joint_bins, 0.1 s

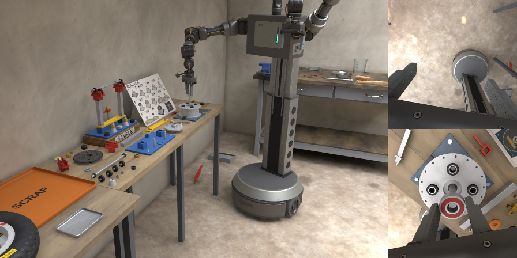R joints 80 40 -103 86 -70 -6 145, 537 -334 167, 0 0 -100, -17 -99 0, 41. L joints -27 139 39 112 -71 39 147, 449 374 541, 0 0 -100, 0 -100 0, 110. Torso joints 909. Base. Camera 2147 1389 785, -65 -68 -35, -72 69 0

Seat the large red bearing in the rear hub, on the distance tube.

128 128 128 128 128 128 128 73 128 128 128 128 128 128 128 255 128 128 128 128
